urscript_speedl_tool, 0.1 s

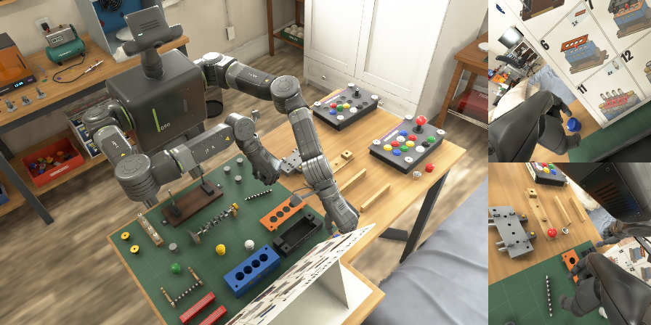R -20 838 766, -23 97 8, 91 24 -34, 19, tips 14 23 124, 15 71 126, 6 43 74, -10 41 66, -22 39 60. L 183 908 580, 0 100 -1, -64 1 77, 22, tips 15 -21 124, 15 -72 126, 6 -43 74, -10 -40 66, -22 -39 60. Base. Camera 1735, -7 70 71, 99 10 0

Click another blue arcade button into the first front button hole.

speedl(in_tool([0.000, 0.000, 0.000, 0.00, 0.00, 0.00]), a=5) # right
rq_move(205) # right
set_thumb([0.000, 0.000, 0.000]) # right
set_index([0.000, 0.000, 0.000]) # right
set_middle([0.000, 0.000, 0.000]) # right
set_ring([0.000, 0.000, 0.000]) # right
set_little([0.000, 0.000, 0.000]) # right
speedl(in_tool([0.000, 0.000, 0.000, 0.00, 0.00, 0.00]), a=5) # left
rq_move(219) # left
set_thumb([0.001, -0.030, 0.000]) # left
set_index([0.001, 0.028, 0.000]) # left
set_middle([0.000, 0.000, 0.000]) # left
set_ring([0.000, 0.000, 0.000]) # left
set_little([0.000, 0.000, 0.000]) # left
set_base([0.000, 0.000, 0.00])
